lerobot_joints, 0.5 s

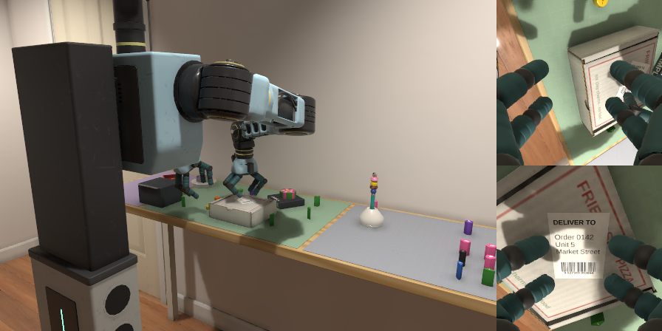R joints 77 9 -97 73 -101 77 -84, 489 13 864, 2 1 -100, 87 -49 1, 41, tips 19 -29 113, 19 29 113, -19 28 113, -19 -28 113. L joints 54 48 -86 142 29 -90 -100, 357 97 915, 46 -8 -88, 87 -16 47, 49, tips 18 33 131, 19 -33 131, -19 -33 131, -19 33 131. Torso joints 733. Base. Camera -495 -672 1245, 81 55 -22, 56 -83 -1
{"right_j1.pos": 76.9, "right_j2.pos": 8.7, "right_j3.pos": -97.1, "right_j4.pos": 73.2, "right_j5.pos": -101.1, "right_j6.pos": 76.8, "right_j7.pos": -84.3, "right_grip.pos": 37, "right_thumb_x.pos": 18.6, "right_thumb_y.pos": -28.7, "right_thumb_z.pos": 113.2, "right_index_x.pos": 18.6, "right_index_y.pos": 28.5, "right_index_z.pos": 112.9, "right_middle_x.pos": -18.6, "right_middle_y.pos": 28.4, "right_middle_z.pos": 113.0, "right_ring_x.pos": -18.6, "right_ring_y.pos": -28.5, "right_ring_z.pos": 112.7, "left_j1.pos": 54.0, "left_j2.pos": 47.7, "left_j3.pos": -85.8, "left_j4.pos": 141.7, "left_j5.pos": 29.3, "left_j6.pos": -90.1, "left_j7.pos": -99.9, "left_grip.pos": 44, "left_thumb_x.pos": 18.5, "left_thumb_y.pos": 32.7, "left_thumb_z.pos": 131.1, "left_index_x.pos": 18.6, "left_index_y.pos": -32.8, "left_index_z.pos": 130.9, "left_middle_x.pos": -18.6, "left_middle_y.pos": -32.9, "left_middle_z.pos": 131.0, "left_ring_x.pos": -18.6, "left_ring_y.pos": 32.7, "left_ring_z.pos": 131.1, "t1.pos": 732.7, "forward.pos": 0.0, "left.pos": 0.0, "turn_left.pos": 0.0}

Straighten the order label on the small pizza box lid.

{"right_j1.pos": 76.0, "right_j2.pos": 8.3, "right_j3.pos": -97.6, "right_j4.pos": 72.0, "right_j5.pos": -101.7, "right_j6.pos": 75.7, "right_j7.pos": -84.8, "right_grip.pos": 36, "right_thumb_x.pos": 18.6, "right_thumb_y.pos": -28.7, "right_thumb_z.pos": 113.3, "right_index_x.pos": 18.6, "right_index_y.pos": 28.5, "right_index_z.pos": 113.0, "right_middle_x.pos": -18.6, "right_middle_y.pos": 28.4, "right_middle_z.pos": 113.2, "right_ring_x.pos": -18.6, "right_ring_y.pos": -28.5, "right_ring_z.pos": 112.8, "left_j1.pos": 54.0, "left_j2.pos": 47.7, "left_j3.pos": -85.8, "left_j4.pos": 141.7, "left_j5.pos": 29.3, "left_j6.pos": -90.1, "left_j7.pos": -99.9, "left_grip.pos": 44, "left_thumb_x.pos": 18.5, "left_thumb_y.pos": 32.9, "left_thumb_z.pos": 131.1, "left_index_x.pos": 18.6, "left_index_y.pos": -33.2, "left_index_z.pos": 131.0, "left_middle_x.pos": -18.6, "left_middle_y.pos": -33.3, "left_middle_z.pos": 131.0, "left_ring_x.pos": -18.6, "left_ring_y.pos": 33.1, "left_ring_z.pos": 131.2, "t1.pos": 732.7, "forward.pos": 0.0, "left.pos": 0.0, "turn_left.pos": 0.0}
